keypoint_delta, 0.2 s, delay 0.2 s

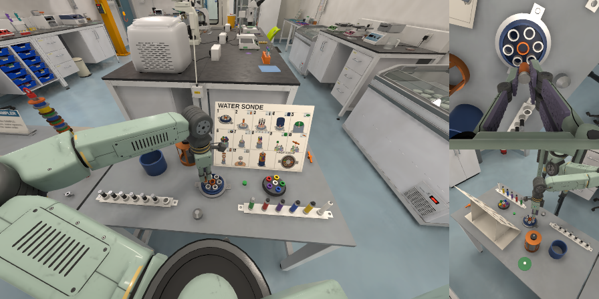R -78 480 341, -1 100 0, 33 0 -94, 16. Base. Camera 581, 0 71 71, 100 0 0

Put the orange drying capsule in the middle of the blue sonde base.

R526513511503500485498500516 B500500500
